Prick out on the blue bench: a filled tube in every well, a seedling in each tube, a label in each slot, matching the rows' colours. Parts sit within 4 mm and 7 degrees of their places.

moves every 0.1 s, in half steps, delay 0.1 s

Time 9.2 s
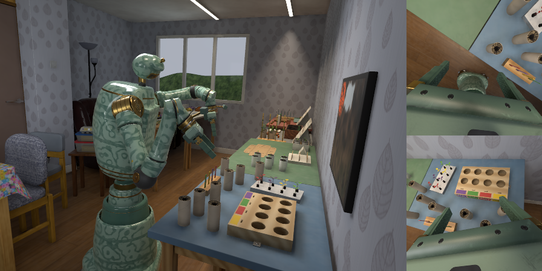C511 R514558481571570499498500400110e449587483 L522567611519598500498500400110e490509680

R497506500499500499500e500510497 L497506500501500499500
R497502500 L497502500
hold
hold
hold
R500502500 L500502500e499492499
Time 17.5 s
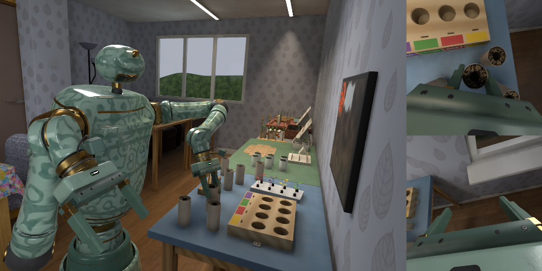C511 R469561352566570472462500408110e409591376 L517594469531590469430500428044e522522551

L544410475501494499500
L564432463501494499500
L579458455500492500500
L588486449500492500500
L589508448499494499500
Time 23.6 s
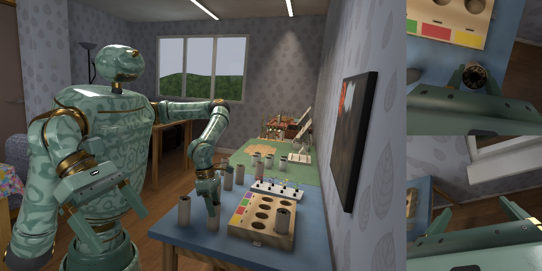C511 R469561352566570473462500408110e409591377 L518605453528595489461501408044e521522522

L499500501499500499497
L500486500
L500464500
L513444498
L532432494
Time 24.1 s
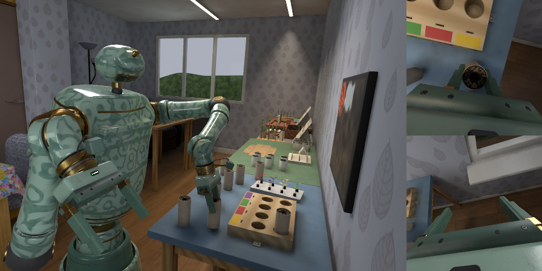C511 R469561352566570473462500408110e409591377 L518600453528595488461500408043e520519522

L557442489
L577468483
L591486479
L594492479
L591494482
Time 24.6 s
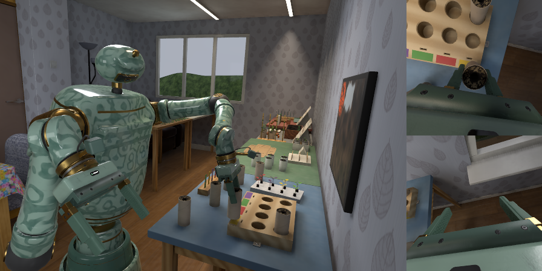C511 R469561352566570473462500408110e409591377 L537590449528595489461500408043e520516524

L587494481
L570504484
L545518489
L524520494
hold
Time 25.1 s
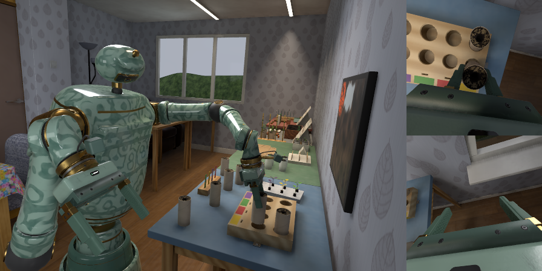C511 R469561352566570472462500408110e409591376 L555592445527596489461500408043e520523519

L500502500
hold
hold
L497506503
L496514502
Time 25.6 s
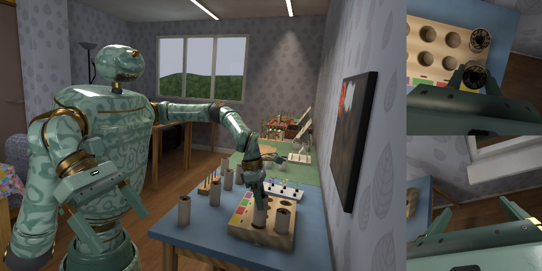C511 R469561352566570473462500408110e409591377 L555593445528595488461500408043e520525519

L497524500
L500530500
L499534501
L499534501
L497520500
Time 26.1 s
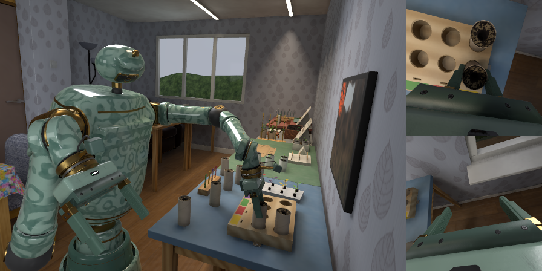C511 R469561352566570473462500408110e409591377 L555601445528595489461500408043e520529518

hold
L500500500
hold
L500502500501500501518
hold
hold
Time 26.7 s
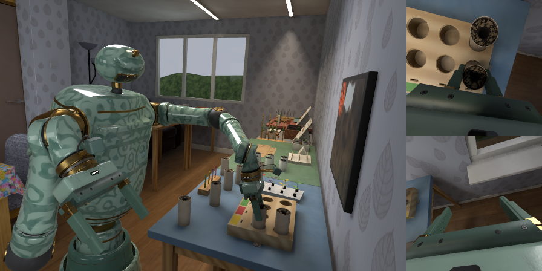C511 R468561352566570472462500408110e409591377 L555602445528595489461501408045e520530518

hold
L499492501
L499472501
L496448502500502500500
L476434506500510500500e501452523
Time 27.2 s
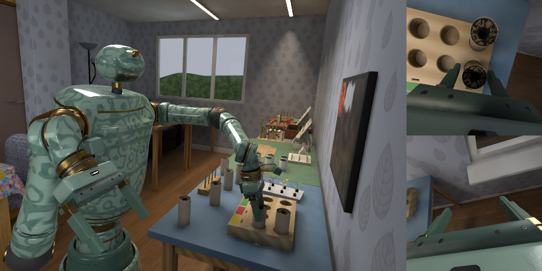C511 R469561352566570473462500408110e409591377 L555600445528596489461501408061e520529518

L451432510500520500500
L426452517500524500500
L409476521501524501500
L402494523501524501500
L399504523500524503500
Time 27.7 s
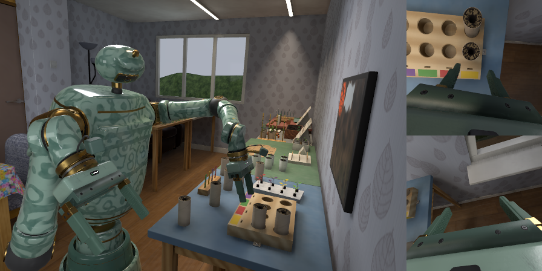C511 R468561352566570473462500408110e409591376 L540587448526595484446501416061e521518527

L398508525500524503500
L398508525501524501500
L398508522501524501500
L398510522500524503500
L397510523500524503500
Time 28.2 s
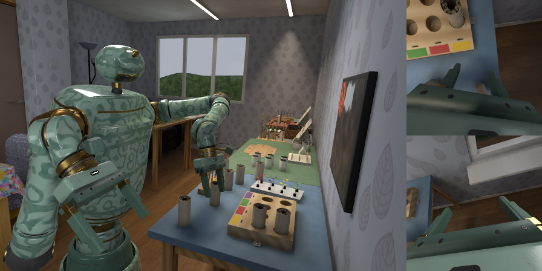C511 R469561352566570473462500408110e409591376 L514588454522595479429501429061e521515532

L402512523500522503500
L423520517501520501500
L447528512501516501500
L471520506
hold
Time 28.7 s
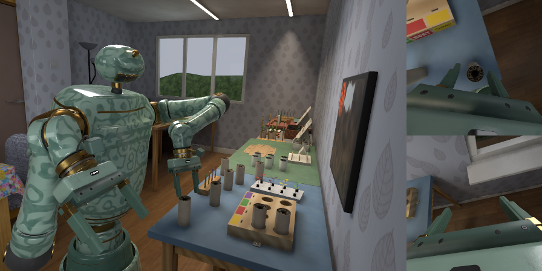C511 R468561352566570473462500408110e409591376 L492593459517596476417500444061e521516529

L499500501500502500500
hold
hold
L500524500
L499548499
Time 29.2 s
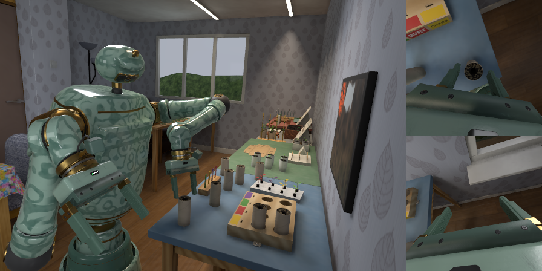C511 R469561352566570472462500408110e409591376 L491594459516596476416500446061e521517528

L499550499
L500538500500500500494
L499524501
L499510501
hold
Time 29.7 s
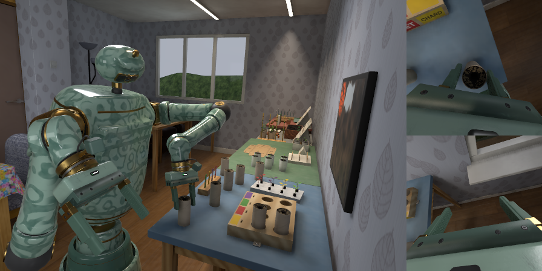C511 R469561352566570473462500408110e409591376 L491604459516596476416500445055e522525526

hold
L500498500500500500486
hold
L500494500
L504470501
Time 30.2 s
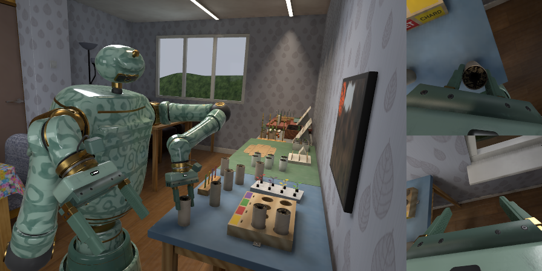C511 R469561352566570473462500408110e409591376 L491605459516596476416500445044e522525526

L513444501
L540426498
L566426497
L586438496
L597452495
